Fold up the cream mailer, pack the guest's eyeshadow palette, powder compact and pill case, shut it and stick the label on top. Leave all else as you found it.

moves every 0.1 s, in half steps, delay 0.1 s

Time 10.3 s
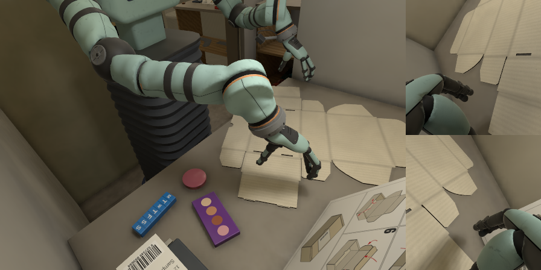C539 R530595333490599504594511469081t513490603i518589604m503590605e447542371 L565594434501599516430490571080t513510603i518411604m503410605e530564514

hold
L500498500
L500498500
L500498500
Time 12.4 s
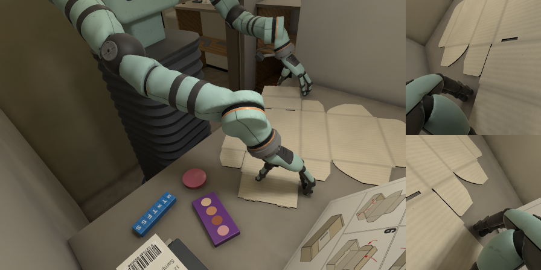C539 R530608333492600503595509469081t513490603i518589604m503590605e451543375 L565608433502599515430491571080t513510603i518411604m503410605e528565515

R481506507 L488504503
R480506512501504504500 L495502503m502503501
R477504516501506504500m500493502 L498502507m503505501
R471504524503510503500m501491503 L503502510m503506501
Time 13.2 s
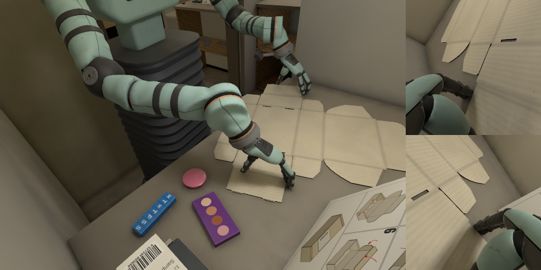C539 R520608341492600504590508458081t513490603i518590604m504592605e432557376 L566608435502599515431491571080t513510603i518411604m506409605e528565517

R447506549503522503500m500491501 L508504508
R443506550503522505500 L507504504m498505501
R443506550503522505500 L505504503
R445506548503522505500 L502504501
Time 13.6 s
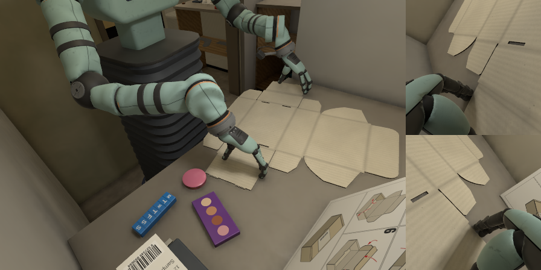C539 R508608352494600505582508443081t513490603i518589604m504588605e419565383 L567608436502599515431491572080t513510603i518411604m506413605e529564517

R448506545503518505500 L498504499m497502501
R451506542503516505500 L494504500m497500501
R454506537503514503500m500495501 L490504501m497500501
R458506530503512503500 L486504502m498499501
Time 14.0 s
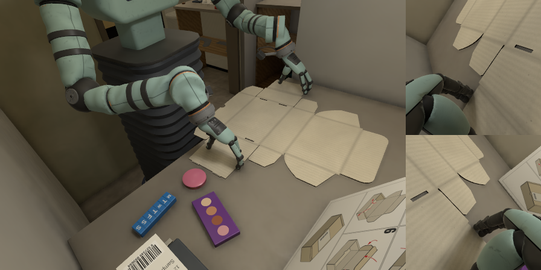C539 R498608361494600506574508433081t513490603i518589604m504589605e410570391 L567608435502599515430491571080t513511603i518411604m503413605e529565517

R463506524503510505500 L484504502
R468506521503506505500 L482502503
R473506516503504503500m499494502 L481502505
R478504510m499493502 L483502505
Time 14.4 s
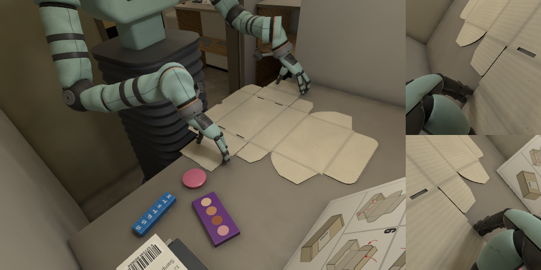C539 R492608366494600506570508429081t513489603i518590604m504590605e405572395 L564608436503599515430491571080t513511603i518411604m500408605e527566517

R481504507 L486502504
R487506506 L490502503m503506501
Rm499492502
Lm504507501
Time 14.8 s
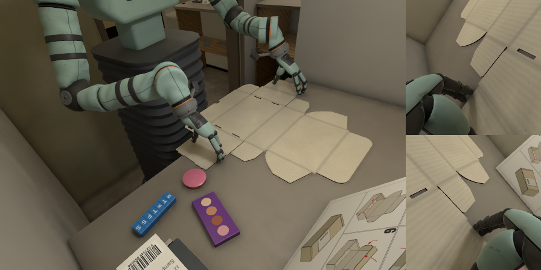C539 R489608367494600506569508429081t513489603i518590604m504591605e403572396 L562608436503599515430491571080t513511603i518411604m500408605e526566518

hold
Rm499491502 Lm504506501
R494502502m498490502 L496500501m504506501
R496484499i500499500e506498492 L498484499m504506501
R500464500e512498491 L497462497
R510444514500498500500m500501500 L485444490498504501500m500499500
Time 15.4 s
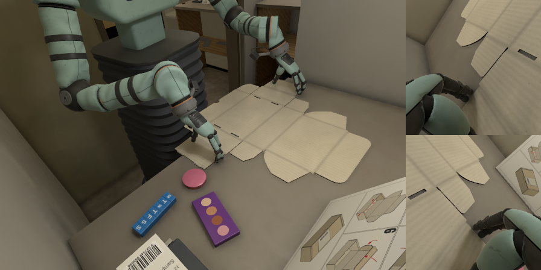C539 R489606367493600507569509428081t513489603i518588604m502583607e404572395 L562606436502599515430490571080t513510603i518411604m505415606e527566517

R521438534497494497500i500501500m501506499 L469438484492508502500m498496499
R530442552497490495500m501507498 L453440479488510503500
R535448561494486493500 L443448472486512504500m498497500
R538450564492486494500 L438452469484514502500
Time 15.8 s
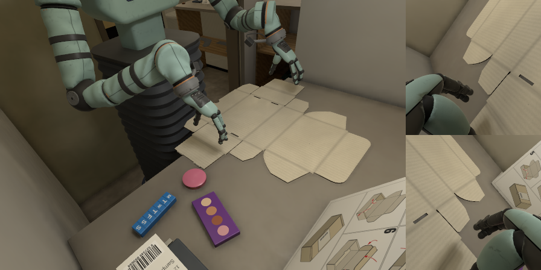C539 R495593375496600504574506433081t513489603i518590604m503588606e411574398 L554593431501600509435494576080t513511603i518411604m504411605e525567515

R536456559494488493500 L440456470484514502500
R522472536497492495500 L464472483
L488490495
R499498502 L498496499498502501500
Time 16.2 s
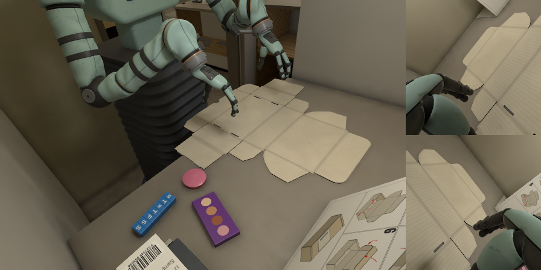C539 R501586385500600500579500438081t513490603i518589604m503589605e416574401 L545586426500600500441500581080t513511603i518411604m503410606e524568514

hold
hold
L499498502
hold
hold
